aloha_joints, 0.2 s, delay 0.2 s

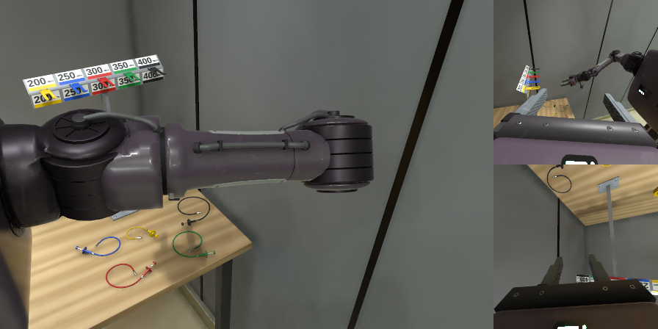R joints 97 102 -131 128 9 -37 -102, 499 -398 345, 88 -15 -46, 13 99 -6, 50. L joints 60 64 -37 106 -54 55 -114, 457 114 613, -10 -98 -18, -99 10 3, 110. Torso joints 872. Base. Camera -333 -239 875, 76 -33 -57, -37 -93 5
[1.051, 1.115, -0.653, 1.847, -0.943, 0.957, -1.984, 1.00, 1.695, 1.772, -2.295, 2.234, 0.160, -0.637, -1.774, 0.45, 0.872, 0.000, 0.000, 0.000]

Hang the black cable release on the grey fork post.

[1.047, 1.118, -0.649, 1.852, -0.940, 0.958, -1.981, 1.00, 1.342, 1.315, -2.143, 1.988, 0.261, -1.029, -1.362, 0.45, 0.872, 0.000, 0.000, 0.000]
